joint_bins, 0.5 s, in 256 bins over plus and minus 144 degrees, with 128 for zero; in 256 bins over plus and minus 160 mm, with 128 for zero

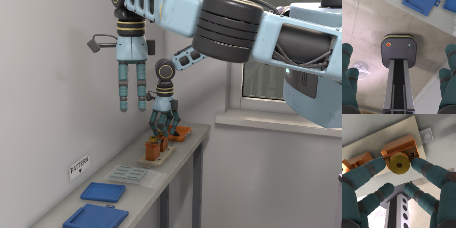R joints 49 86 -78 87 89 -62 136, 379 -531 85, 0 0 -100, -71 -71 0, 31, tips 18 -24 130, 19 23 131, -19 14 128, -19 -15 128. L joints 103 13 -88 78 -78 97 -23, 485 1 359, 0 0 -100, 0 -100 0, 112, tips 19 66 131, 19 -66 131, -19 -66 131, -19 66 131. Torso joints 787. Base. Camera 478 938 618, -8 -95 -30, -100 8 1

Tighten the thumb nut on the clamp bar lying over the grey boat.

126 127 130 124 129 127 67 73 128 129 129 128 128 128 128 131 129 128 125 129 128 128 128 128 128 128 128 255 128 128 128 128 128 128 128 128 128 128 128 128 128 128 128 128
